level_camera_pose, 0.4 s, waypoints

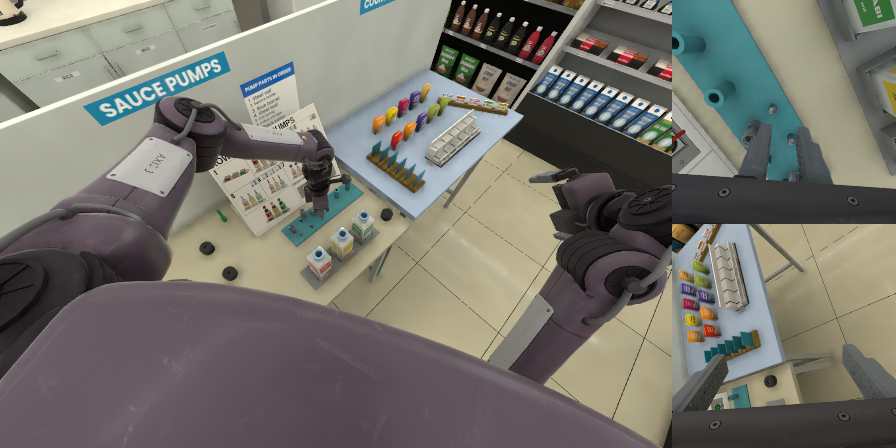R 411 387 260, 20 77 61, 44 49 -75, 110. L -54 711 463, 0 100 0, 15 0 -99, 23. Base. Camera 1579, 0 87 50, 100 0 0
R603597315520577561544549425110 L487678366500600500515500401023 B500500500

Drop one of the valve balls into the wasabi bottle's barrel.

L486687370500600500524500403023
